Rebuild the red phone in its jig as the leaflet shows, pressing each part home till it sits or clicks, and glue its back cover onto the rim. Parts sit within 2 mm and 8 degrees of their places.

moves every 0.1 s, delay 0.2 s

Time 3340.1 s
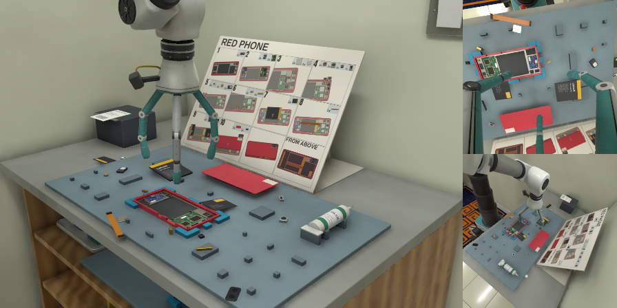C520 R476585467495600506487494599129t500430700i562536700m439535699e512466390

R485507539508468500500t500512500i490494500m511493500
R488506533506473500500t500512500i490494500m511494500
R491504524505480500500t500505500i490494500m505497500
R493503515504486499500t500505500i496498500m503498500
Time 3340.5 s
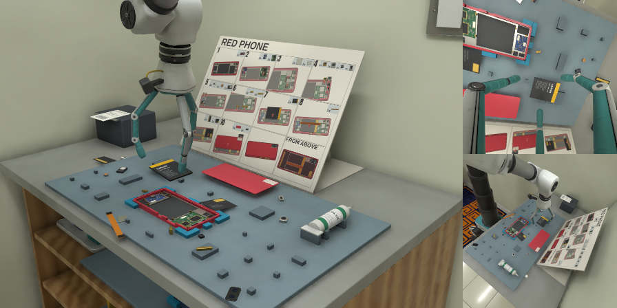C520 R470588482490599511448486584096t500447699i549528700m454526699e507468400

R495501508t500501500
Rt500505500i495497500m507496500
R498500500500499500500t500501500i498499500m501500500
Rt500504500i495497500m504498500
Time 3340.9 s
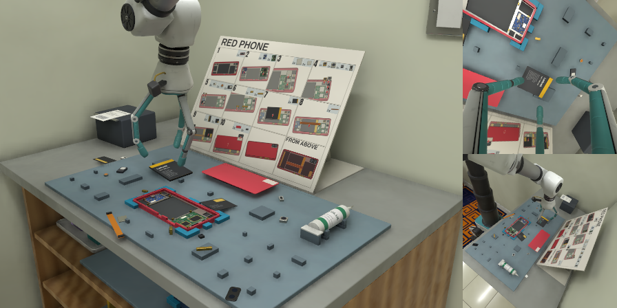C520 R468589489488598513433482572080t500454699i541524700m460523699e504469405

Rt500499500i501500500m497501500
hold
hold
Rm499501500
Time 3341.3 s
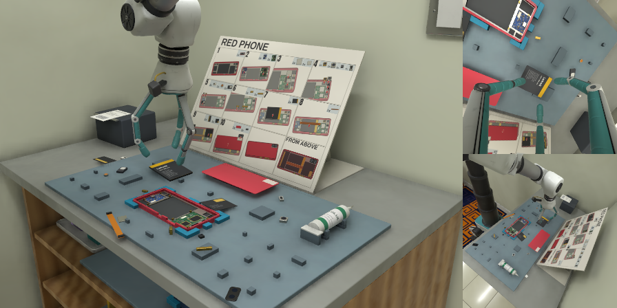C520 R468589489487598513432482571072t500457699i537521700m464521699e504469405

R499501500
hold
hold
hold
R500506497498499498500
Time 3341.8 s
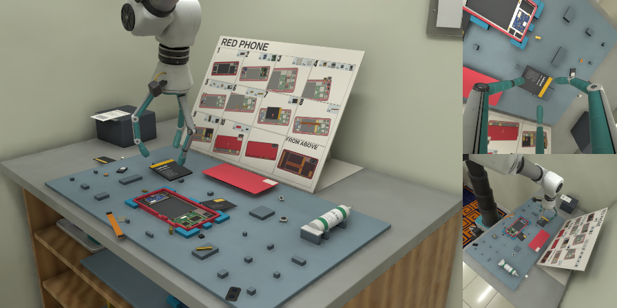C520 R468589489487598513432482571076t500456699i539522700m461522699e504469405

R502511494497498496500
R503516493496498495500
R503516495496498495500
R501515497
R500513498
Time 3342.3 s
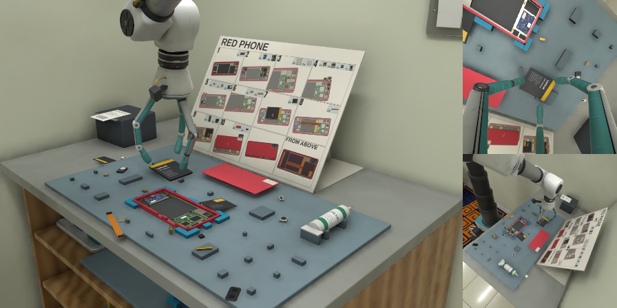C520 R469592488491599510431486571076t500456699i539522700m461522699e503470406

hold
hold
R498501500
Rt500502500i498499500m502499500
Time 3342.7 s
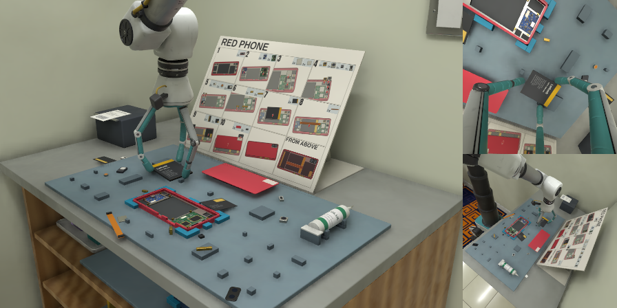C520 R470596487493599508430489570076t500456699i539522700m461522699e501473408

Rt500505499i494497499m506497499
Rt500502500i498499500m502499500
hold
Rt500501497
R499502499t500505499i494497499m506497499
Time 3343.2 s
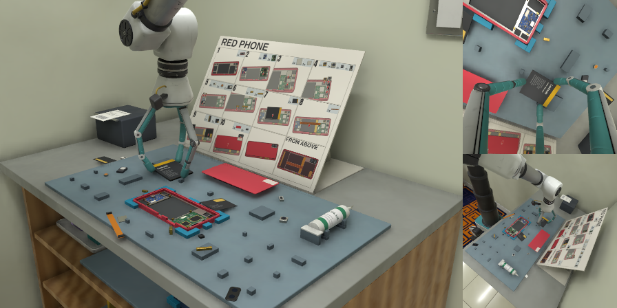C520 R470596487493599508430489570071t500458699i537521699m464521699e501473408

Rt500508499i489494498m511494498
R499503499t500505500i491495498m509495498
R498504499t500503500
Rt500502499
Rt500504499i492497499m507497499
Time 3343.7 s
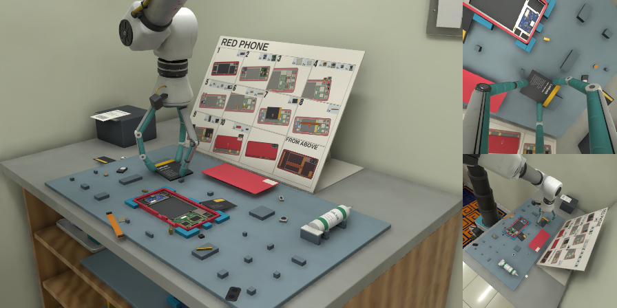C520 R470596487493599508430489570061t500464698i534518698m468518698e501473408

hold
Ri492498498m507497498
hold
Rt500504499
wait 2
R498502499
R498500499
R498498499
R498495499e499496503
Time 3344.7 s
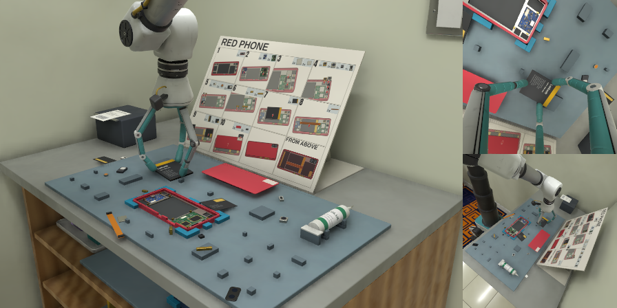C520 R470596487492599508430489570061t500464697i533518697m467518697e501473408

R498492499
R499490499t500503499i493497499
R499490499
R499493499
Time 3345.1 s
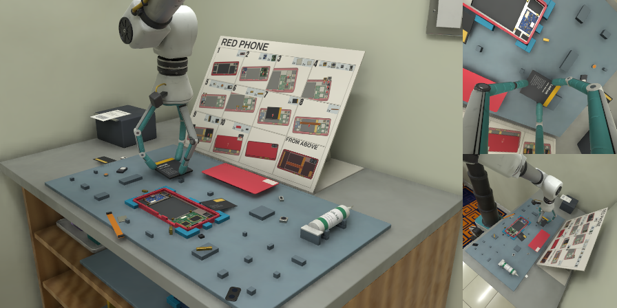C520 R470595487493599508430489570060t500465697i533518697m467517697e501472408

R498495500m507496498
hold
Rm507497498
Rm507498499
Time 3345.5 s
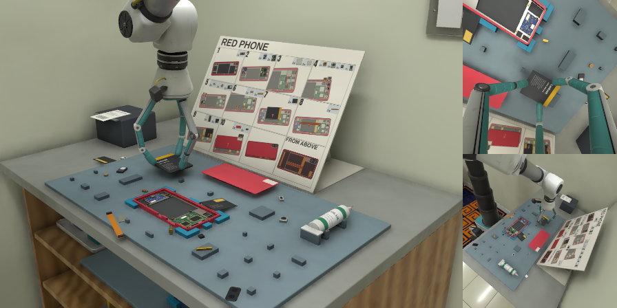C520 R470592487493599508430489570060t500465696i533518697m468517697e502470408

hold
Rt500503499
R498497502499500499500
R498490508498500498500i492496499
R498481515496500496500
R498474521495500495500
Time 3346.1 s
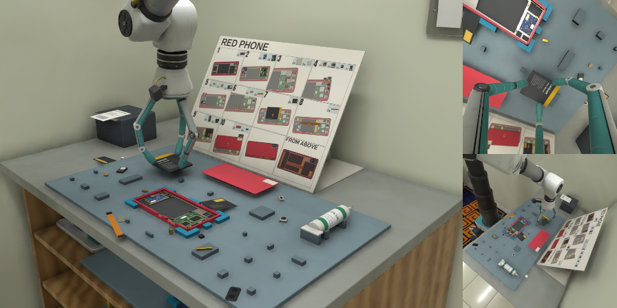C520 R470592487493599508430489570060t500465696i533518697m468517697e502470408

R498473521494500494500
R497477518495500495500
R497484512m508498498
hold
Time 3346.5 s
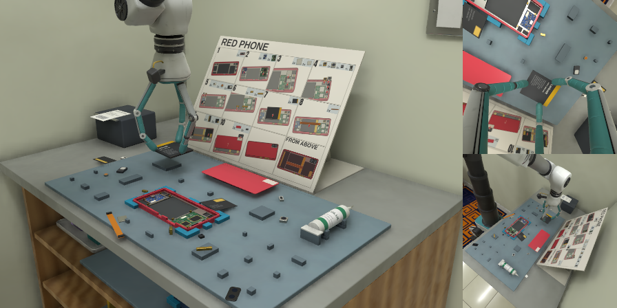C520 R470585493497600503429496571060t500465696i533517698m468517697e498466415

Rm508498499
Ri492497498
hold
hold
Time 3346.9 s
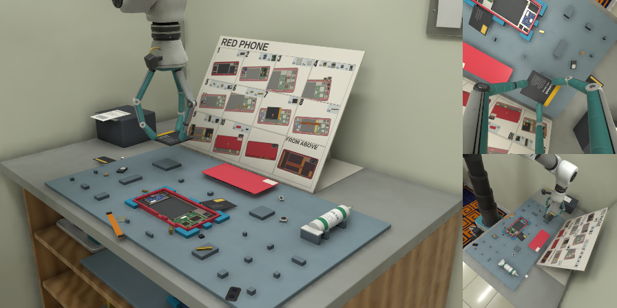C520 R470581496500600500429500571060t500465696i533517698m468517696e495464418

hold
R497508500
R495516502e491513508
R491526503i492498499e487520511
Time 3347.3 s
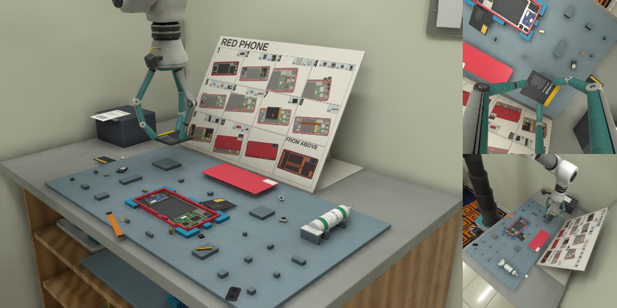C520 R470581496500600500429500571060t500465696i533517697m468517697e495464418

R489531504e484523513
R490529503
R493521502i491498498
R496514501
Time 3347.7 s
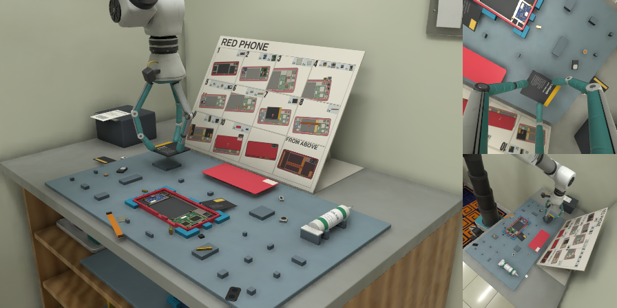C520 R468589497500600500429500571060t500465696i533517697m468517697e492468420

R498510500
R498508499m508498498
R498506499
hold
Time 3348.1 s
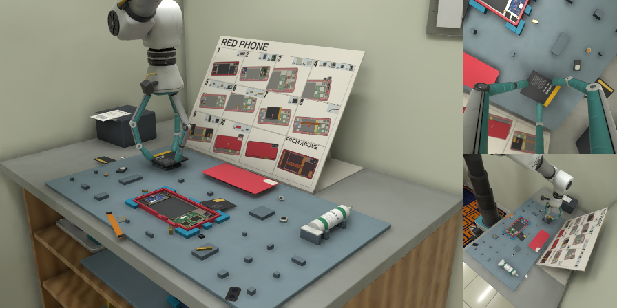C520 R467594498500600500429500571060t500466696i533518697m468517697e490472422

R499502499t500501500i494498499m506498499
R499501499i498499500m502499500
Rt500500502i500500502m500500502
Rt500499503i501501502m499501503
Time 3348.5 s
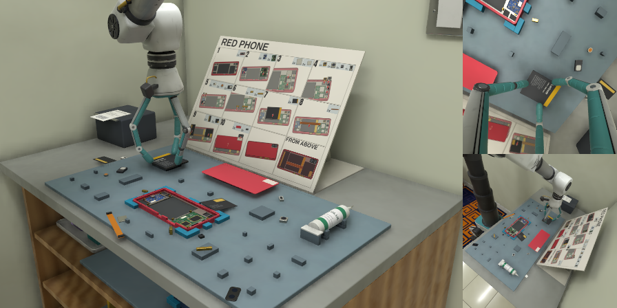C520 R467595498500600500429500571060t500465696i533518697m468517697e489473422

Rt500497503i502501501m498501502
Ri503502501m498501501
Rt500497500
Rt500498500
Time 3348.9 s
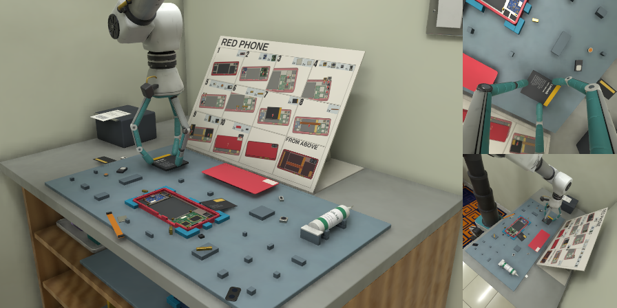C520 R467595497500600500429500571063t500464699i534518699m466518699e490473422

Rt500498501
hold
hold
Rt500501500
Rt500501499
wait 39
R496494500t500501485i496499485m503500485
R492488501499501499500t500507470i491496470m508497470
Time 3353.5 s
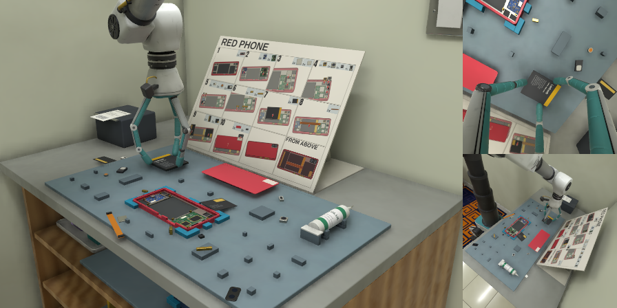C520 R467595497500600500429500571066t500462699i536519700m465519700e490473422

R476487506498506498500t500508473i492496472m507497472
R457492510497511497500t500502497i501501500m499501500
R441498514496515495500t500503499i497498499m503498499e459507534
R433500516495517494500t500503495i497498494m503498494e448509539
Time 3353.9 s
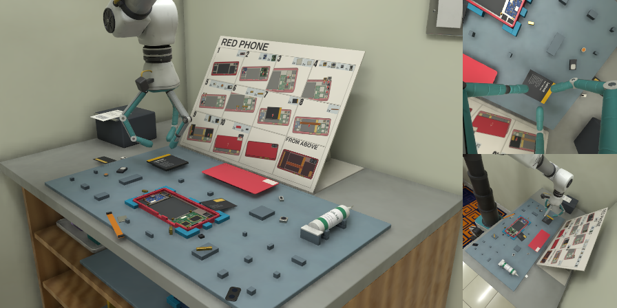C520 R463592498501600499432501573047t500470670i526515670m474515670e489471423

R432501517495518494500t500501497i497499496m502499496e443511537
R435503516496517494500t500502498i497499498m502499498e442515532
R448512512497514495500t500501499i500500498m500500498
R464521508498510496500i500500496
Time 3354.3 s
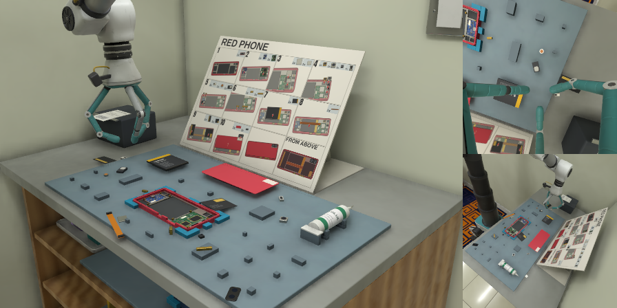C520 R442592503506600493447510584044t500471670i524514671m476514671e474473434

R481524503
R492520500
R498512499
hold
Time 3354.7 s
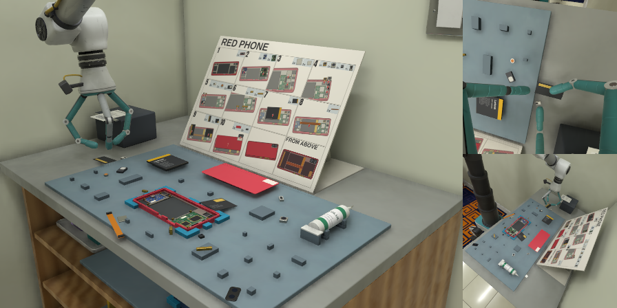C520 R431598506509599489458514589042t500473668i523514668m476514668e459479440

hold
hold
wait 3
R498501500501504500500
R497502502502508500500
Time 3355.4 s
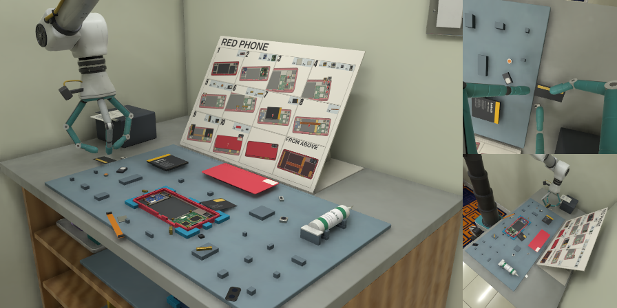C520 R431600506509599489458514590042t500473668i524514668m476514668e458482440

R495504504503516501500
R494506506504523501500e495508499
R492508507505529502500e495509499
R492508508505532502500
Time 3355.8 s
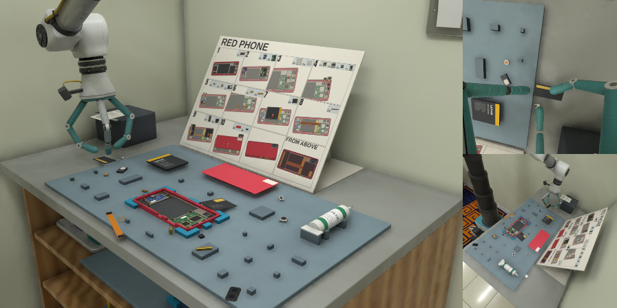C520 R431600506508599490465512593042t500473668i524514668m476514668e458482440

R492508508505533502500
R493508507505531502500
R494507506504527502500
R495507504503522502500
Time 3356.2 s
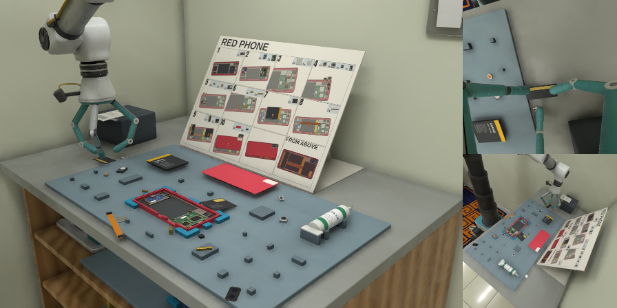C520 R428603509503600494498507600042t500473668i524514668m476514668e457484440

R496507503502515501500
R497508501501510501500
R497508500
R498508500
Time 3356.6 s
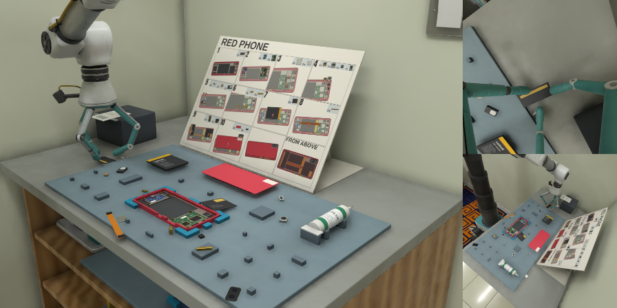C520 R426605512500600497526503597042t500473668i524514668m476514668e457487439

R498506499
Rt500503500i498498500m503498500
Rt500509500i493496500m508496500
R499502499t500501500i499499500m501500500
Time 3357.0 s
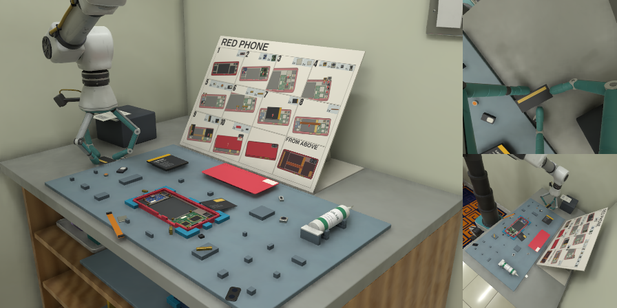C520 R426608512499600497530503595042t500473668i523514667m476513667e456489439

Rt500503498i496498498m503498498
Rt500503498i496498498m504497498
hold
Rm503498499
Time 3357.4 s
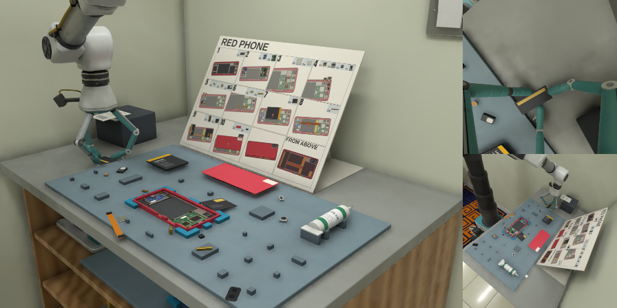C520 R426608512499600497530503595034t500477667i520511667m480512667e456489439

Ri496498499
hold
Rm503497499
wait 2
R500499498
R500497498e499498501
R500494498e500496502
R499492499t500502500m502498500
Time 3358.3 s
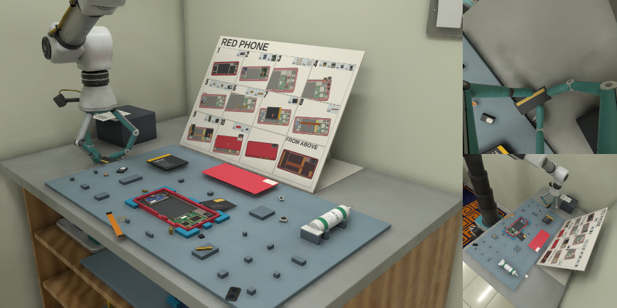C520 R426608512499600497530503595030t500479666i519511667m481511666e455489439

R498491499t500502500m502499500
R498491499
R499492499t500503499i499499500m503498499
R499494499
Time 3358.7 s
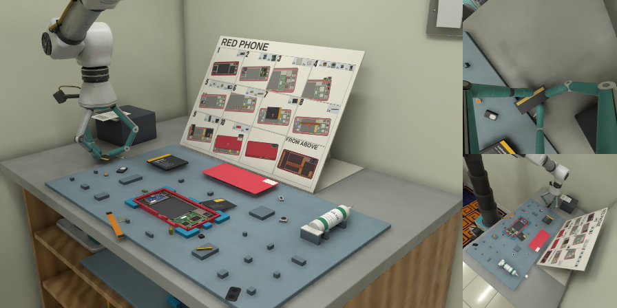C520 R426605512499600497530503595026t500480666i516509666m483511667e457487439

Ri498499500
Rt500503499m503497499
hold
Rt500504499m503496499
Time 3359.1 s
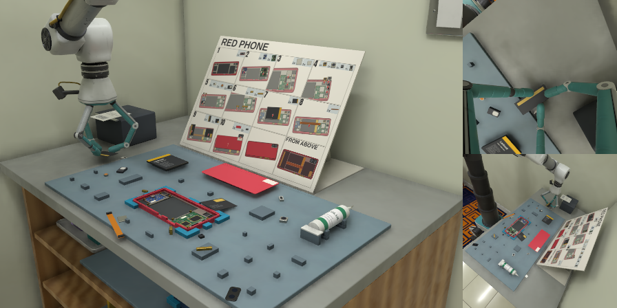C520 R426603512499600497530503595024t500481666i514508666m484511667e458485439

Ri499499500
R498499499m503496498
R500496497500497500500
R502493493500493500500
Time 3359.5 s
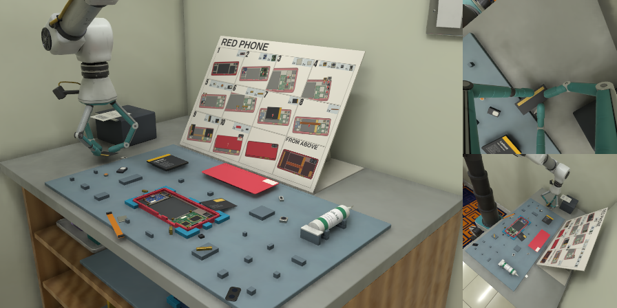C520 R426603512499600497530503595023t500481667i513507666m484511667e458485439

R507494484500483500500t500505498i499500500m504495498
R511497475500474500500
R515499469500467500500e531490486
R517500467500464501500e531489486
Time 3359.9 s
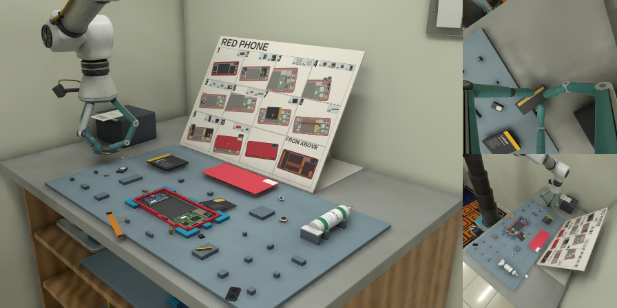C520 R427601509499600497519503598022t500481667i512507665m485512667e461484438

R517500466500463501500e531489484
R517500466500462501500e530490483
R517501464500462501500e528491484
R517501465500462501500
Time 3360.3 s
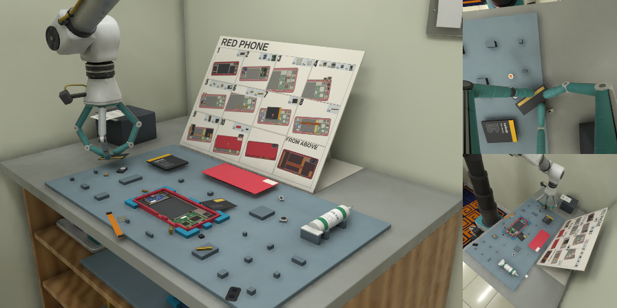C520 R433601499499600498478502598022t500482667i512507665m485512667e472479434

R517501465499462501500
R517500466499462501500
R516500466499463501500
R516501467499464501500e524501477
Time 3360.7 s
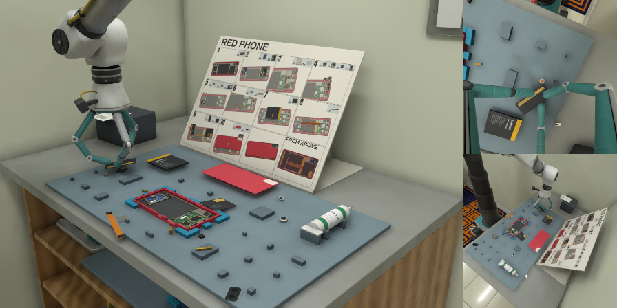C520 R440601487499600498438501579021t500482667i512507665m485512667e482475428

R514501471499468500500e521503478
R511501476500474500500
R508501483500481500500
R505503488500488500500e509506488
